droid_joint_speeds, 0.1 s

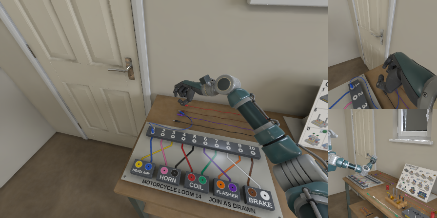R joints 61 23 -51 78 88 -56 8, 622 82 1022, -23 57 -79, 78 59 19, 11, tips 17 28 107, 17 66 108, 6 44 74, -10 40 66, -21 39 59. Torso joints 707. Base. Camera 134 17 1432, 70 18 -69, 24 -97 0

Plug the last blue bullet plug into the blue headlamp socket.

[0.00, 0.11, -0.09, 0.19, -0.56, 0.20, 1.01, 0.88, 0.000, 0.000, 0.000, 0.000, 0.000, 0.000, 0.000, 0.000, 0.000, 0.000, 0.000, 0.000, 0.000, 0.000, 0.000, 0.000, 0.000, 0.000, 0.00]
